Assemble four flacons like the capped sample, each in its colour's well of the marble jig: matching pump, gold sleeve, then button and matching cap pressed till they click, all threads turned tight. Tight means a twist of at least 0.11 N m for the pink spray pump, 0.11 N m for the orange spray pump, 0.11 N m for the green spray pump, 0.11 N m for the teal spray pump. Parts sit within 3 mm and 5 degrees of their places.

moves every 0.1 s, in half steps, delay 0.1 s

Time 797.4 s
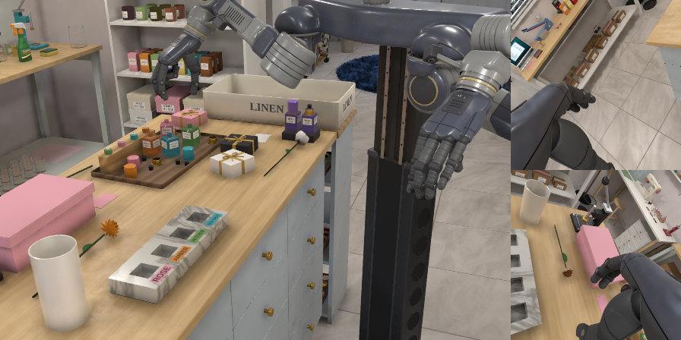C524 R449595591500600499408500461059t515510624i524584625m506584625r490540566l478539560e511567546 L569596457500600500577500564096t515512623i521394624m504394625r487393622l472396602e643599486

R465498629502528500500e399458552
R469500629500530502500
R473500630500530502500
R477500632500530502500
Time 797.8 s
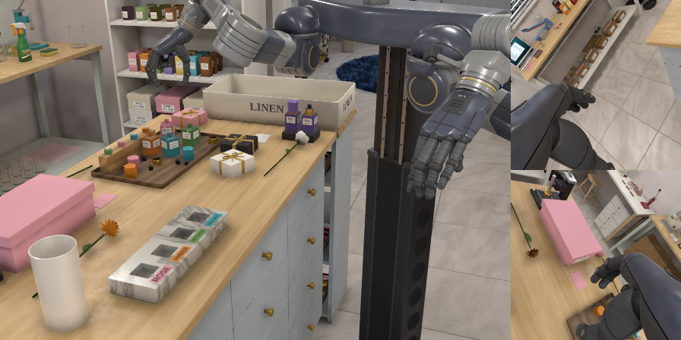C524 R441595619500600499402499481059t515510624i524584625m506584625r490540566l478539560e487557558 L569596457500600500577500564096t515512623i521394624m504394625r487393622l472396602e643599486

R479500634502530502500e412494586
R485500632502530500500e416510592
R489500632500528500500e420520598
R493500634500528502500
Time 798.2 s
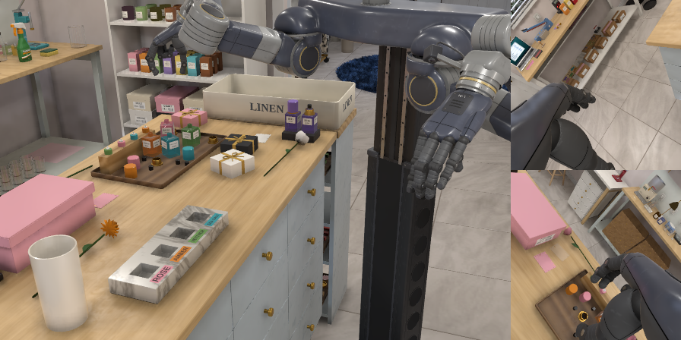C524 R436595648499600500400499504059t515510624i524584625m506584625r490540566l478539560e467556577 L569596457500600500577500564096t515512623i521394624m504394625r487393622l472396602e643599486

R497500634502528502500e448516605
R501498632502526502500e452538611
R503500632502526502500e458554617
R505510632500524500500e472552617
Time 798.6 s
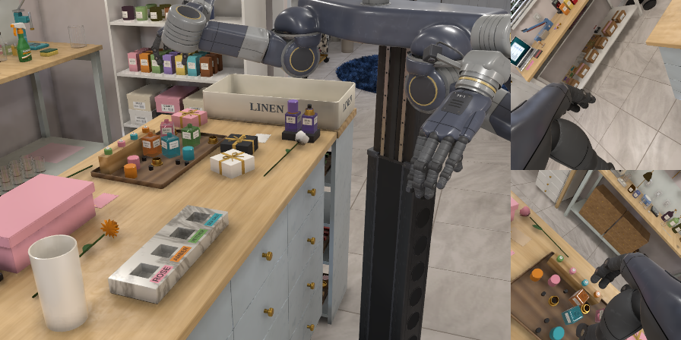C524 R434595677499600500403499524059t515510624i524584625m506584625r490540566l478539560e454560602 L569596458500600500577500564096t515512623i521394624m504394625r487393622l472396602e643599486

R508526626500522500500e488538610
R510550616502518502500
R510574602502516502500
R508596582502512502500
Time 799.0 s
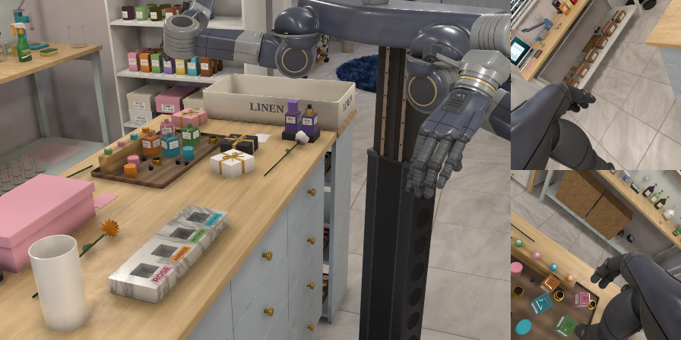C524 R435601705499600500408499539059t515510624i524584625m506584625r490540566l478539560e450570626 L569596458500600500577500564096t515512623i521394624m504394625r487393622l472396602e643599486

R505612562502508502500e503552540
R503622544502506500500e502556524
R503624532502504500500e504562514
R504624520502504500500e506564510
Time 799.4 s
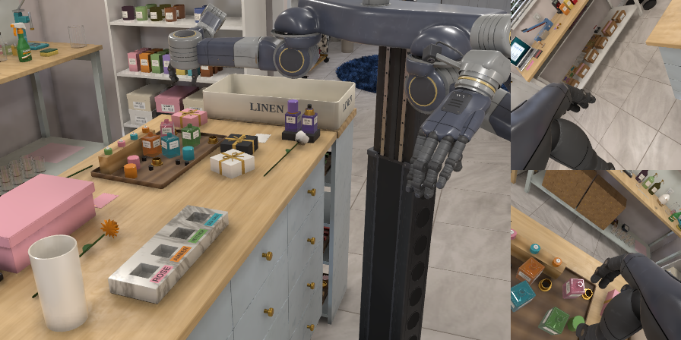C524 R436625720498600500411499546059t515510624i524584625m506584625r490540566l478539560e451581636 L569596458500600500577500564096t515512623i521394624m504394625r487393622l472396602e643599486

R504620512e508562506
R504602508502502500500e508552502
R502576504e506538498
R502540500
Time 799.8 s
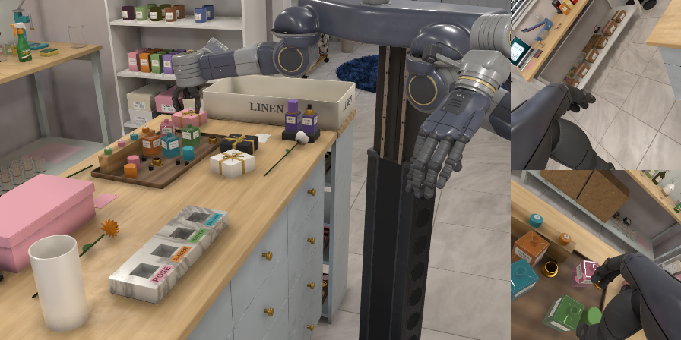C524 R437651723499600500412499548059t515510624i524584625m506584625r490540566l478539560e453594639 L569596458500600500577500564096t515512623i521394624m504394625r487393622l472396602e643599486

R502512498
hold
hold
hold
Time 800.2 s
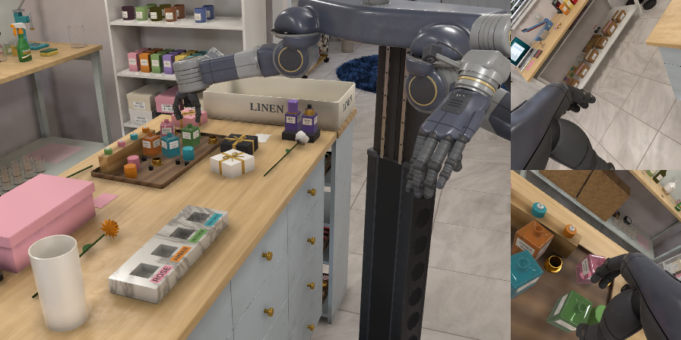C524 R436656723498600501412498548059t515510624i524584625m506584625r490540566l478539560e453597638 L569596458500600500577500564096t515512623i521394624m504394625r487393622l472396602e643599486

hold
R504498500
hold
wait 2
R504524496
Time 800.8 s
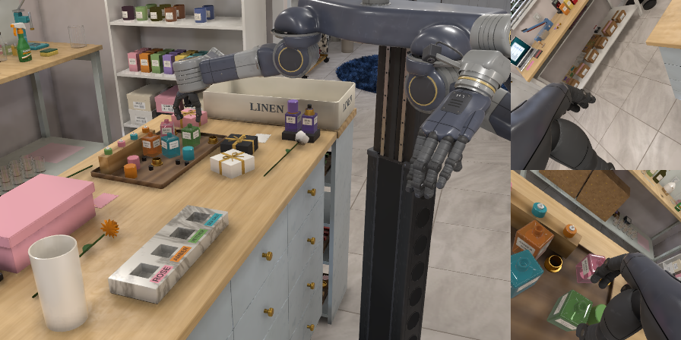C524 R437656723498600501412498548059t515510624i524584625m506584625r490540566l478539560e453597638 L569596458500600500577500564096t515512623i521394624m504394625r487393622l472396602e643599486

R504550492
R504556494
R502544500e506518502
R504524502
